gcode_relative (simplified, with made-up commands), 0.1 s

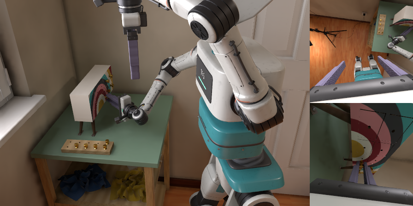R 505 -506 887, 57 -82 0, 0 0 100, 16. L 372 28 1275, 0 0 -100, 0 -100 0, 128. Base. Camera 386 891 1630, -7 -87 -49, -99 10 -4

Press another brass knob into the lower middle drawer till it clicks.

T1 G91 G1 X0.4 Y-0.5 Z0.5 A0.0 B0.0 C0.0 S0.0
